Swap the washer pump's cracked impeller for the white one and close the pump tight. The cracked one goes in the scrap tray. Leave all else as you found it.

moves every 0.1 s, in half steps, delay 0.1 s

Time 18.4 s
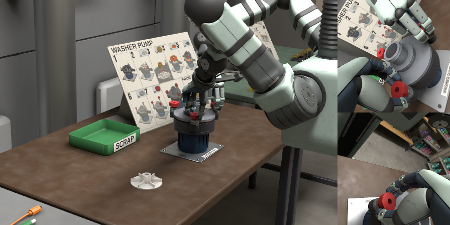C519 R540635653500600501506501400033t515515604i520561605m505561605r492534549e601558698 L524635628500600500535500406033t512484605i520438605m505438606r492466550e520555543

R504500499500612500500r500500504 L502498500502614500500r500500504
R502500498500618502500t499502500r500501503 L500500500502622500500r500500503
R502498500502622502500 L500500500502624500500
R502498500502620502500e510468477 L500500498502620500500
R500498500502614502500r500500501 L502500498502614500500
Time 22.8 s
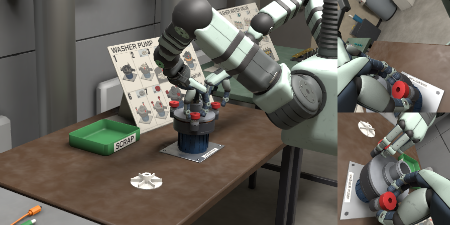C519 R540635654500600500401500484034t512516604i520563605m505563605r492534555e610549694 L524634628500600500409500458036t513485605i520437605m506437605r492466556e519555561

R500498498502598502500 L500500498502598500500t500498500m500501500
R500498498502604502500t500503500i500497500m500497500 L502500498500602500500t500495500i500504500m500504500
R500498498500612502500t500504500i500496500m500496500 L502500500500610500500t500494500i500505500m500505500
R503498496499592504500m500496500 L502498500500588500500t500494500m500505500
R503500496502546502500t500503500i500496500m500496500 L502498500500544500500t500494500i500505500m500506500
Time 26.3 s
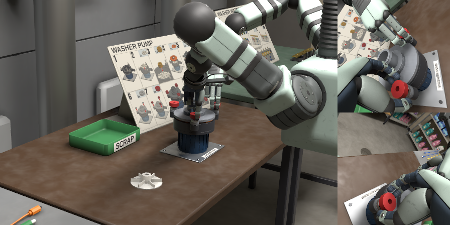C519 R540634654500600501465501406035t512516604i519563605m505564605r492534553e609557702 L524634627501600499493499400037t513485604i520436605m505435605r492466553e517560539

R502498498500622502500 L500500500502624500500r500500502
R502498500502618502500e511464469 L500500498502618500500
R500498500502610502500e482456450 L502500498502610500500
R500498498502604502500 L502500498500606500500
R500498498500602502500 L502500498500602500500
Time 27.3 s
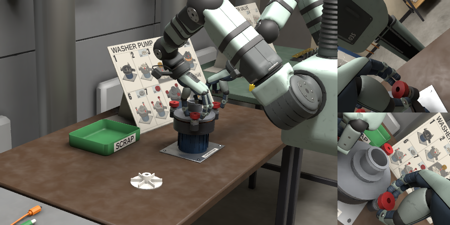C519 R540635654500600500428500570028t512519604i520560605m505560605r492534555e594539661 L524635628500600500412500548029t513482604i520440605m505440605r492466555e533551588

Rt500499500i500495500m500495500 L502498498500512500500t500496500i500505500m500505500
R500500498500502500500i501500500m500495500 Lt500501500i500505500m500505500
Rt500505499i500498499m500498499 Lt500497499i500501499m500501499
Rt501511498i499496499m500496498r500500498 L502500498t501492498i500504499m500503498r500500499
R502500498500474500500t501516496i499494498m499494497 L500500498502474502500t501486496i499506498m500505497r500500497
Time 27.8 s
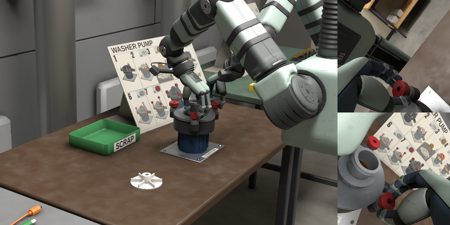C519 R540635653500600500438500578025t512520604i520558605m506557606r492534555e594539659 L524634628501600500418501557025t513480604i520443605m505443605r492466555e534550589

R500500500500428498500t501509498i499496499m499495498r500500497 L500500498502430502500t501485496i499507498m500506498
R500500500498400498500 L502500498500400500500m500506498
R502500500498396500500r500500498 L502498498500396500500r500500498
R502498498498400500500t500510498r500500498 L502498498500400500500t503486497r500500498e451524389
R504498499500400500500t500512497i500495499r500500498 L503498496500400500500r500500498
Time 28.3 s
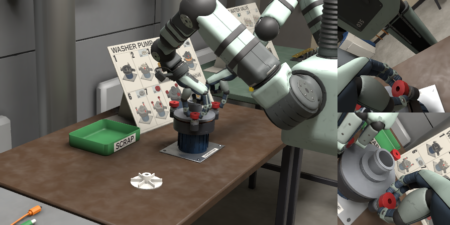C519 R540635654500600500402500520023t513521604i519557605m504556605r492534552e607545687 L524635628499600500400499492022t511479604i520444605m505444605r492466552e518556564

R502498498500396500500m501495498r500500498e548578607 L503498496500398500500
R502498498500392500500t499512497i500494499m501494498r500500498 L503498496500394500500r500500498
R502498498500384500500t499512497r500501498 L503498496500386500500
R502498498500378500500t499513497m500493498 L505498497500378500500
R502498498500376500500t500513497r500501499 L504498499500376500500r500499498
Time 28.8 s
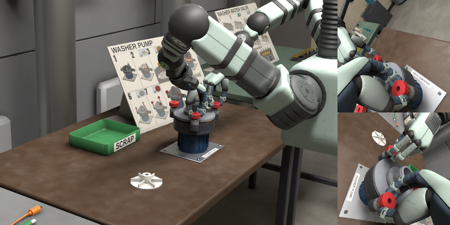C519 R540634654500600500429500430022t512521604i520557605m505557605r492534549e612559705 L524634627499600500451500413022t512478604i520444605m505444605r492466549e517559541

R502498498498380500500r500501499 L504498499500382500500e524470502
R502498498498388500500 L504498499498392500500e527458537
R502498498500396500500 L504500499498396500500
R504498499500400500500 L504500499500400500500t504487497i499508498m500507498r500499500
R504498499500402500500 L504500499500402502500
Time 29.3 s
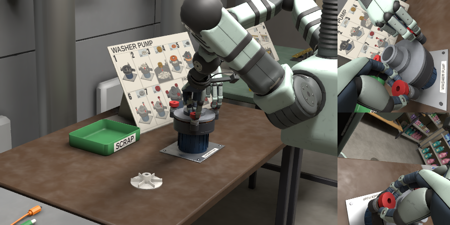C519 R540634654500600500523500403022t513521604i520557605m505556605r492535547e593556692 L524634627501600500549500413022t512478604i520443605m505443605r492465547e528546552

R502500498500400500500 L502500500498398502500
R502500498500394500500 L502500500496392501500e592468634
R502498498500412500500t500507498i499497499m500496499 L502500500498410502500t502493498i499504499m500504499
R500498498500452498500t500501500i500499500m500499500 L502500500498450502500t500499500i500501500m499500500
R502500498502508500500t500499500i500501500m500501500 L502500500498506500500t499500500i500499500m500499500
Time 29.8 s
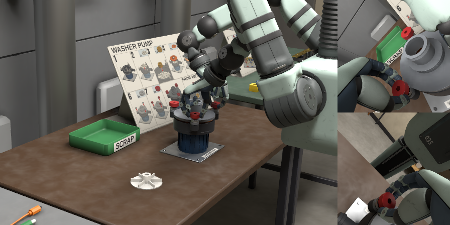C519 R540635653500600500588500453023t513521604i520557605m505556605r492535547e580551666 L524634628500600501598500479023t513479604i520444605m505444605r492465547e546538577

R504500501502564500500i500501500 L504500499498564500500i500499500m500499500
R504500501500598500500t500499500i500501500m500501500e551516612 L504500499500598500500t500500499i500498500m501498500
R502498500500606500500i500502500m500501500 L504500499502604500500t500501500
R502498498500602502500t500496500i500505500m500504500 L502500498502602500500t500504500i500496500m500495500
R502498498500600502500m500506499r500499503 L503498496500600500500t500505500i500496500m500495500r500501504
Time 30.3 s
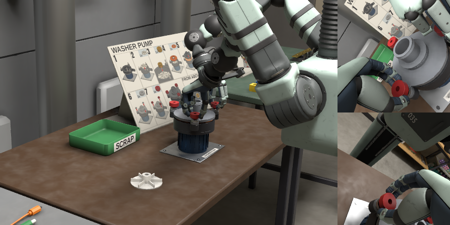C519 R540634654500600500540500408027t513519605i520559605m505559606r492535547e593555689 L524634628500600500564500424027t512480604i520441605m505441605r492465547e529545553

R502498498500600500500m500504500r500499504 L501498496500602500500m500496500e432580408
R504498499500604500500r500500505e574514556 L500498498502606500500m500499500r500501505
R502498500502612500500r500499505 L500498500502614500500t501501500r500501505
R502498500502620500500 L500498500502622502500
R502498500500622502500r500499503 L500500498502624502500
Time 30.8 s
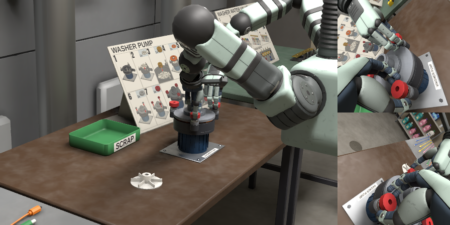C519 R540634654501600501448501415035t512516604i520563605m505563605r492534553e612556701 L524634627500600500474500404035t512485604i520437605m505437605r492466554e517560540

R502500500500620502500e514466474 L502500498502620500500
R500500500502610502500e483458453 L502500498500610500500
R500498498502604502500 L500500498500604500500
R500498498502600502500e446442396 L500500498500600500500
R500498498502600502500e433456390 L502498498500600500500
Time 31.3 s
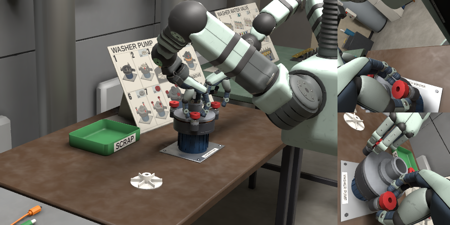C519 R540634654500600500400500500035t512516604i520563605m505563605r492533555e608543686 L524634628500600500404500473036t513485604i520437605m505437605r492466555e518556564

R499498496502602502500t500504500i500497500m500496500e422476390 L502498500500602500500t500497500i500504500m500504500
R498498498500610502500t500505500i500495500m500495500 L502500502500608500500t500495500i500505500m500505500
R500500498500594502500t500505500m500495500 L502500500500592500500i500505500m500505500
R503500496502552502500t500504500i500495500m500495500 L502498498500550500500t500496500i500505500m500505500
R503498496500494500500t500499500i500495500m500495500 L502498498500492500500t500497500i500505500m500501500
